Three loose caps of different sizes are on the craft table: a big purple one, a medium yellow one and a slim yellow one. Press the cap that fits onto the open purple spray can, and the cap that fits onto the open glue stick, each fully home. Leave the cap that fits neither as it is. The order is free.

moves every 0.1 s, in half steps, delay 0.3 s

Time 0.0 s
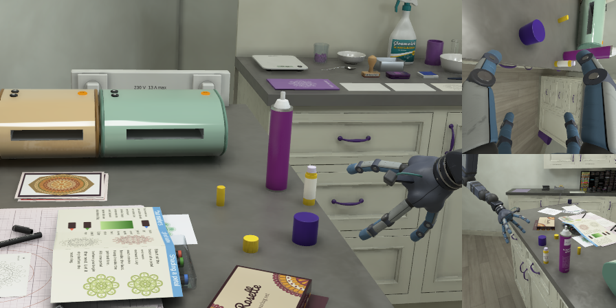C519 R576628572452562563550461577150t500414647i586500647m500586647r414500647e642566482

hold
R498500500498500500500t500504500i496500500m500496500r504500500
R498498500495498497500t500507500i493500500m500493500r507500500
R494496500492496492500t500510500i490500500m500490500r510500500
R488492499486496488500t500510500i490500500m500490500r510500500
R485490501481494485500t500509500i490500500m500490500r510500500
R484490498478494482500t500506500i490500500m500490500r510500500
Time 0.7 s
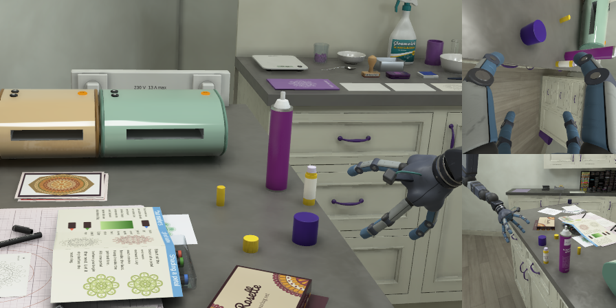C519 R575628572453564561549462578144t500420647i580500647m500580647r420500647e641566482

R482488498478494480500t500505500i489500500m500489500r511500500
R483486496478492480500t500505500i489500500m500489500r511500500
R481486495478492480500t500507500i489500500m500489500r511500500
R480486497476492480500t500508500i489500500m500489500r511500500
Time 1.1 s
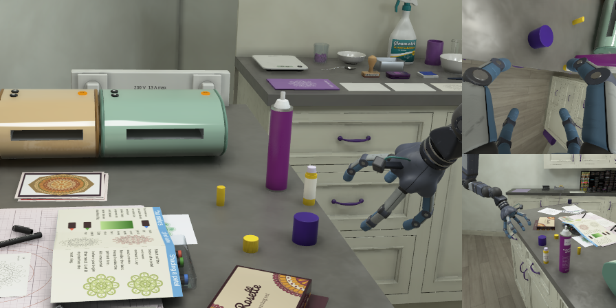C519 R572626572459577549541468585121t500431647i567500647m500567647r433500647e640570488

R481488495476494480500t500508500i489500500m500489500r511500500
R483488496478494480500t500508500i489500500m500489500r511500500
R487490495482496483500t500508500i488500500m500488500r512500500
R490492498486496488500t500508500i488500500m500488500r512500500
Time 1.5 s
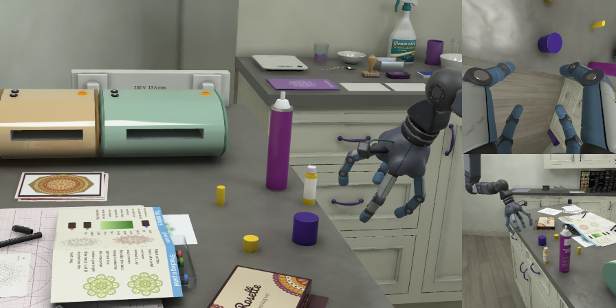C519 R569623570469589533532477592099t500439647i554500647m500554647r446500647e634575499

R497496497494498492500t500509500i488500500m500488500r512500500
Rt500510499i494500499m500494499r506500499
Rt500511499i495500499m500495499r505500499
Rt500511500
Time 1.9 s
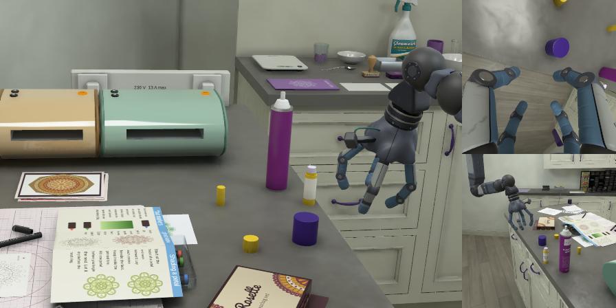C519 R566621569478595521527485595076t500449647i541500647m500541647r459500647e626578509

Rt500503500i494500499m500494499r506500499
Ri501500500m500501500r499500500
Rt500502500i500500501m500500501r500500501
Rt500504499i497500499m500496499r503500499 B503505500
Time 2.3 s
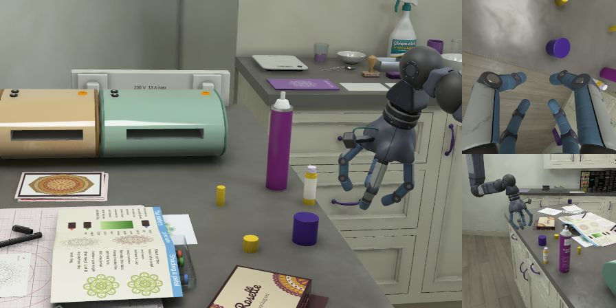C519 R566621569479595521527485595056t500462647i535500646m500535646r465500646e625578510

Rt500514496i480500493m500480493r520500493 B510515500
Rt500501500i501500500m500501500r499500500 B517525500
Rt500501500i500500501m500501500r500500501 B519529500
Rt500496502i511500503m500511503r489500503 B514522500
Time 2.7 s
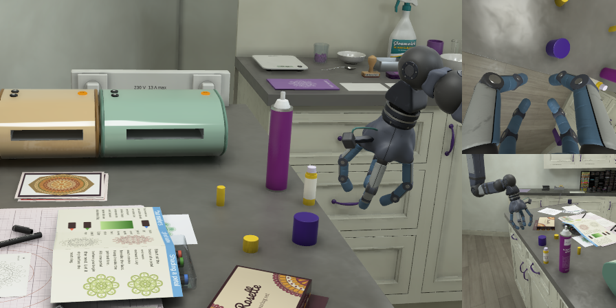C519 R565622569479596521527485595051t500464646i532500646m500531646r468500646e625578510

hold
hold
Rm500502501
hold
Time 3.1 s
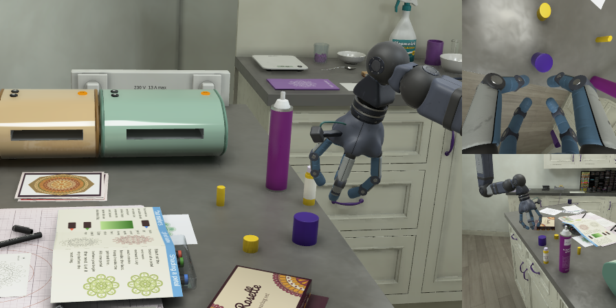C519 R553621575479595521527485595048t500467646i531500646m500531645r469500646e613578515

hold
hold
R490502498501498502500
R475506494505494505500
R452512486510486511500
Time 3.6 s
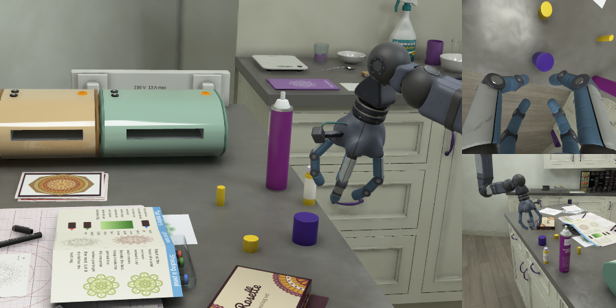C519 R554621574479595521527485595052t500466646i534500646m500534647r466500646e613578515

R435516480511480515500
R435516480509480515500
R439514481505484512500
R443514480506484508500
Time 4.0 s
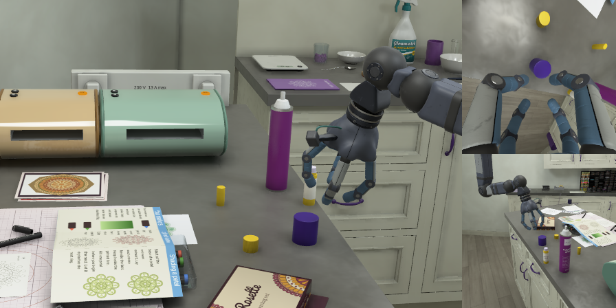C519 R548623573474594524523482596052t500466646i534500646m500534647r466500646e614578515

R439516481505484505500
R429518478505482505500
R429516478503482505500
R447512483501484502500
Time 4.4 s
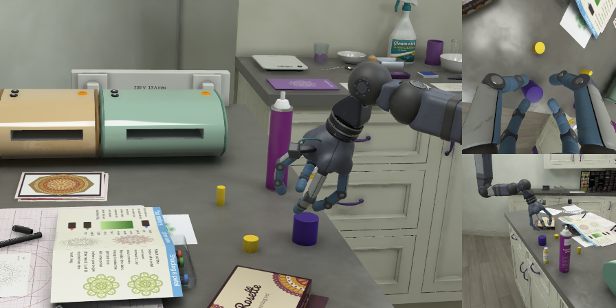C519 R535626569463590524511479597052t500466646i534500646m500534647r466500646e613578517

R464508489500490500500
R479506493500494500500
R489504495
hold
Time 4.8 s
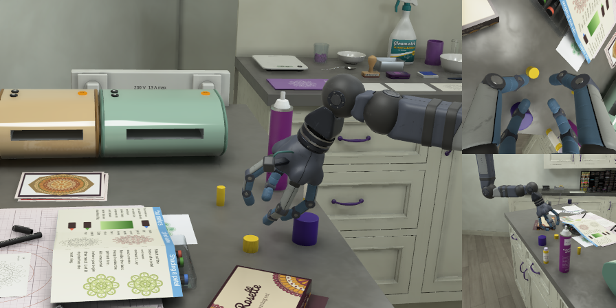C519 R521629565458588521500476597052t500466646i534500646m500534647r466500646e607579522

hold
hold
R495506503497500495500t500501500m500498500
R491514504495500488500t500504500i496500500m500496500r504500500
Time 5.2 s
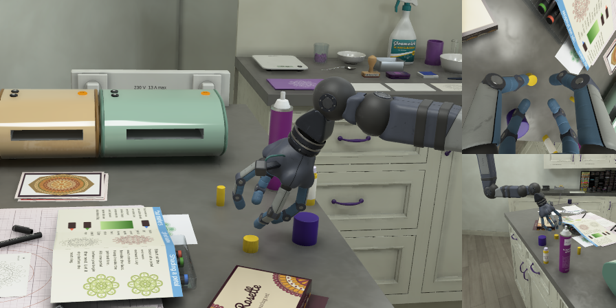C519 R518630564458588520497476597052t500466646i534500646m500534647r466500646e605579523

R488522507491500479500t500504500m500495500
R488528505488500472500t500504500m500495500
R488528507485500468500t500501500i499500500m500499500r501500500
R491530504483500467500t500506498i491500497m500490496r509500497
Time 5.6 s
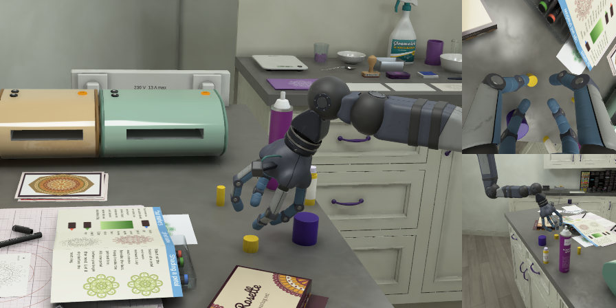C519 R517632565461590519496478598049t500467646i533500646m500533647r466500646e602579525

R495530505485500468500t500501500i500500501m500499500r500500501e415478526
R497530503487500470500i500500501m500499500r500500501e414474522
R494528499489500477500t500506498i491500497m500491497r509500497e441480520
R500526502493500486500t500500501i500500501m500501501r500500501e474490520
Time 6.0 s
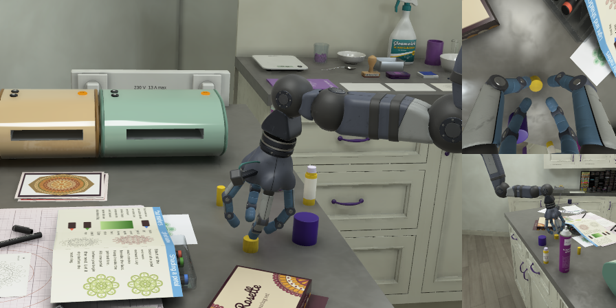C519 R515639565482598509492490599040t500472646i529500646m500527646r471500646e587576531

R502520500498500493500t500502501i498500501m500499501r502500501e495496513
R500514500t500501502i499500502m500500502r501500502e502498507
Rt500504501i496500501m500497501r504500501
Rt500505500i495500500m500496500r505500500
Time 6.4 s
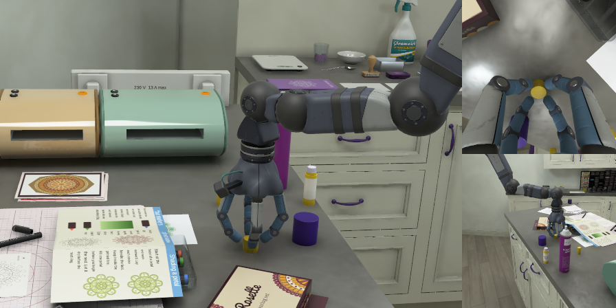C519 R515645565500600501491499600029t500476645i523500645m500521644r477500645e574572536

Rt500506500i494500500m500495500r506500500
R502500500t500506500i494500500m500495500r506500500
Rt500500499i497500500m500500499r501500500
Rt500512493i483500491m500484491r517500491
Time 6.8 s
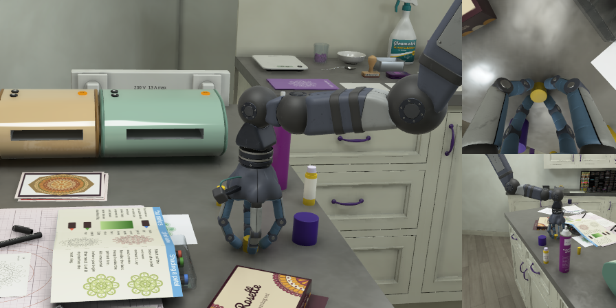C519 R515646565500600501491500600027t500478647i522500647m500521647r478500647e574572537

Rt500522486i469500479m500469480r531500479
Rt500529482i461500470m500461472r540500470
Rr539499471
Ri463501472
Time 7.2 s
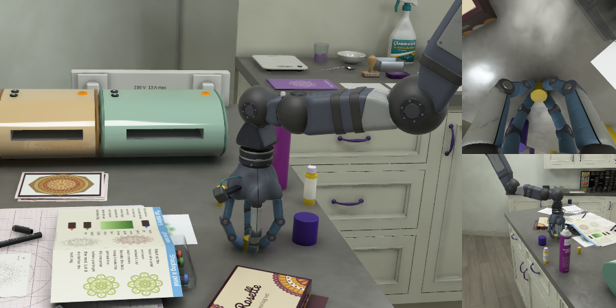C519 R515646565500600501491500600023t500481647i519500647m500520646r480500647e574572537

R500498500t500527483
R500488500
R498478500
R500472506501502502500e517504508
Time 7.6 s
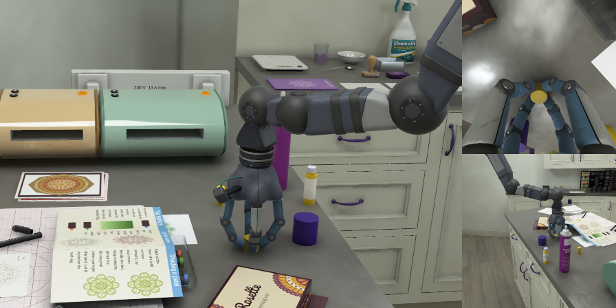C519 R515646565500600501491500600020t500482646i518499646m500519645r481501646e575572537

R510462525507506512500e540512506
R525454547513512522500
R531458557516514527500
R535464560517514525500i463502472r538497471
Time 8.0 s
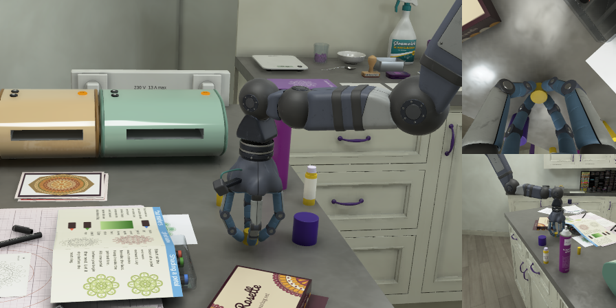C519 R515642566499600500492500600020t500482646i518500646m500519645r481501646e576573537

R529474548512512517500
R520484534508508510500
R518486529506506508500e514502503
R520486528505506505500e514502501
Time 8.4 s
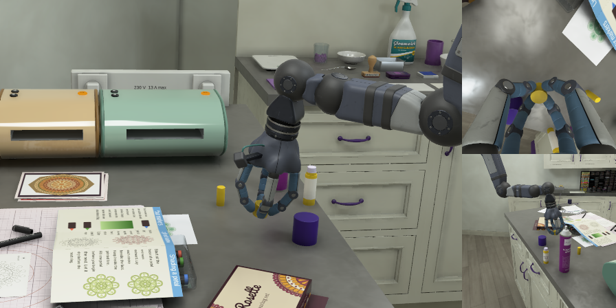C519 R520634576484598510501490599020t500482646i518500646m500519645r481501646e588576535

R518488529505506505500e513504491
R516490527505506505500e510504484
R533482549507512506500e508502492
R552476575509518504500e509500504
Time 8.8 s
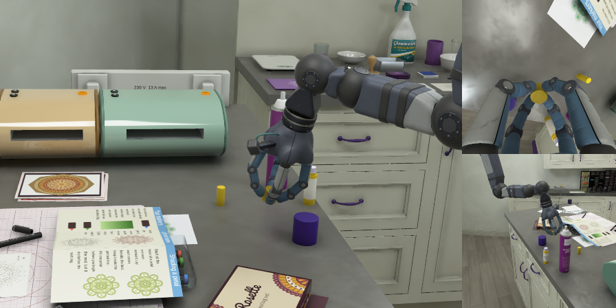C519 R525630585477596518509484598020t500482646i518500646m499519645r481501646e592577534

R558476591506520501500e500498525
R557480594501522496500e487492544
R556484596494520490500
R554488590489518487500
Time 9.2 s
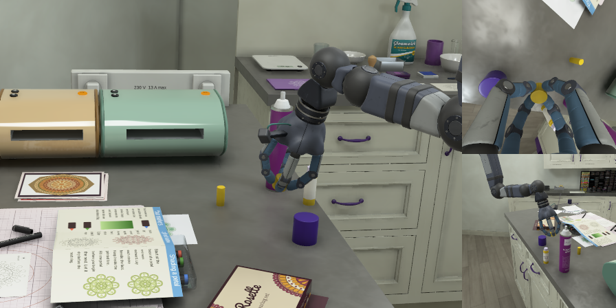C519 R531626595475594525518480596020t500482646i518500646m499519645r481501646e595577533

R542490570486514488500
R533494549488510491500
R520498528493506494500
R513500516497504497500
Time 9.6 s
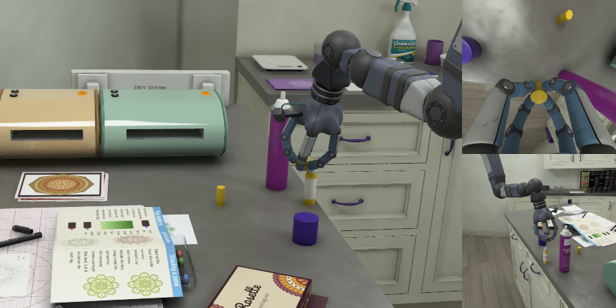C519 R543623615484596524531482593020t500482646i518500646m499519645r481501646e590575545

R507500506
hold
hold
Rt500526483i463503472m502462473r539497471
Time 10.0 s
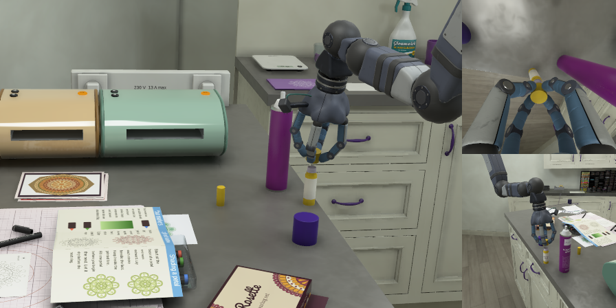C519 R548623622489598519535486593020t500482646i518500646m499519645r481501646e588572553

R498504500499500498500
R498510500497500497500
R498512500
R499512498496500499500
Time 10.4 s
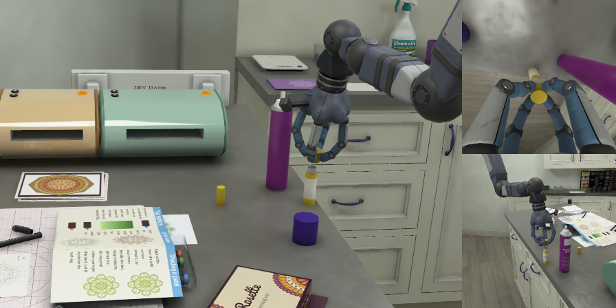C519 R548622622490598519535486592020t500482646i518500646m499519645r481501646e588572553

R500510500
R500508502
R500508502
R497506503
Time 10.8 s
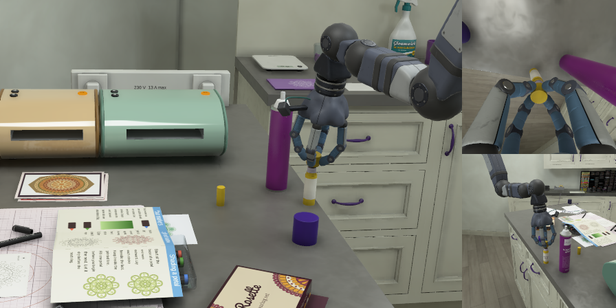C519 R548625622491598516535488593020t500482646i518500646m499519645r481501646e587571554

R500506502
R502508499
R503510497498500500500
R500508498
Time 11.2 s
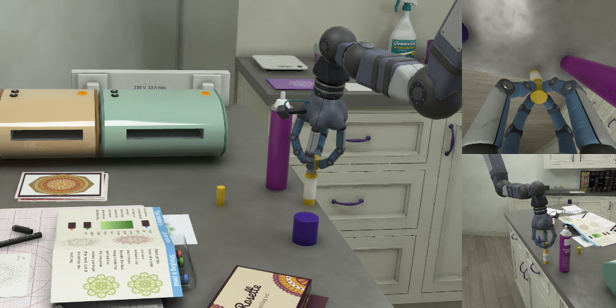C519 R548626622491598516535488593020t500482646i518500646m499519645r481501646e587571555

R498504501497500497500
R498504501
R499502506495500497500
R497504503493500496500
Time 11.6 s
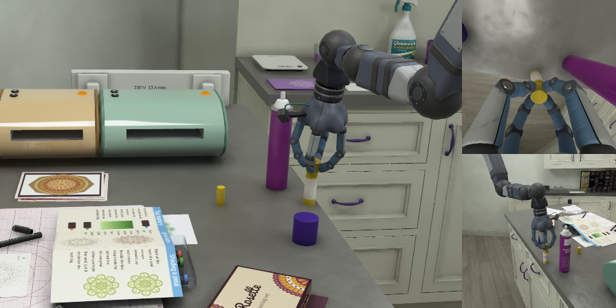C519 R548628622491598515535489593020t500482646i518500646m499519645r481501646e587571554

R497502505491500496500
R500502502487500493500
R497502503485500492500
R497502503487500493500
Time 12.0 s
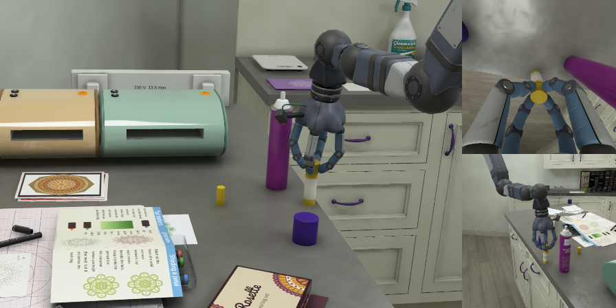C519 R548629623494599511535492593020t500482646i518500646m499519645r481501646e585569558

hold
R502500500497500497500
hold
hold
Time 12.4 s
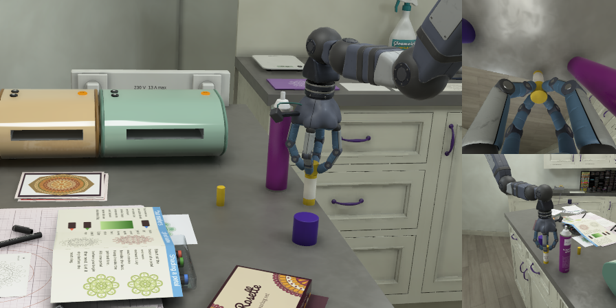C519 R547630623499600502535499594020t500482646i518500646m499519645r481501646e581565564

R500506498
R501512496
R503512497
R503516495
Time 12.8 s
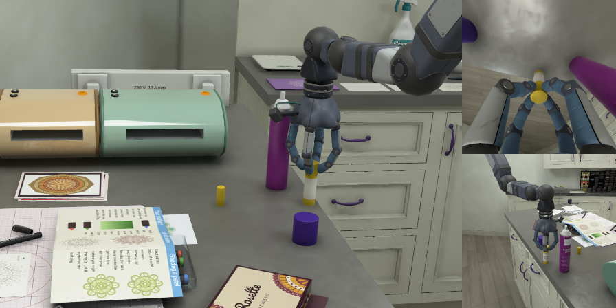C519 R548630623501600500535500594020t500482646i518500646m499519645r481501646e581564565

R504520493500500500500
R504522493t500527483i463500473m501462473r538499472
R504522493
hold
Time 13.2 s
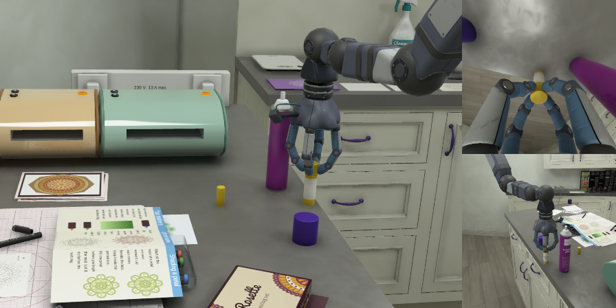C519 R548630623500600500535499594020t500483645i517500646m499519645r481501646e581564565

hold
R503508495
R503498497
R500494498
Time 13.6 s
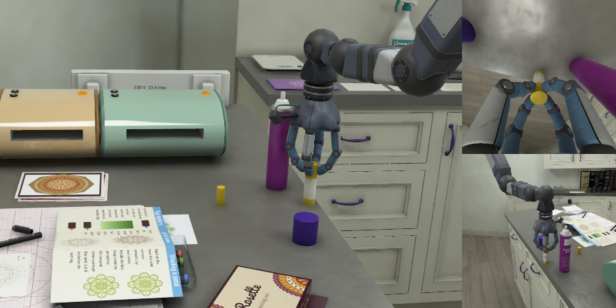C519 R548631623500600501535499594020t500483645i517500645m499519645r481501646e581564565

R500492502
R497492503
hold
hold
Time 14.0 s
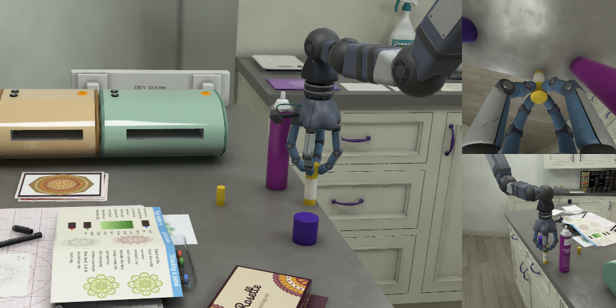C519 R548630623500600500535500594020t500483645i517500646m500519645r482501646e581564565

hold
R500504500
R500508500t500521488i470500481m500470482r530499481
R502506500t500507497i489500495m500489495r511500495
R502502500t500499500i499500500m500499500r500500501
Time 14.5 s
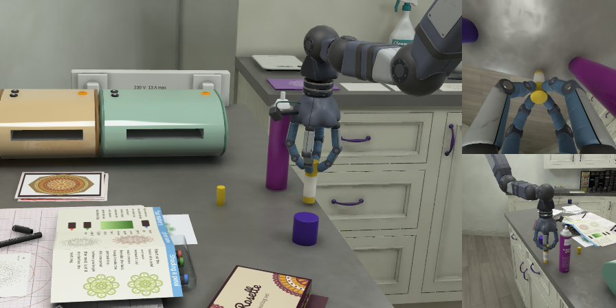C519 R547629623500600500535500594020t500483645i517500646m500519645r482501646e581564565

R500502500i500500499m500501500r500500499
Rt500500499i500500499r500500499
Rt500500499i500500499m500500499r500500499
Rt500498500i502500500m500502500r498500500
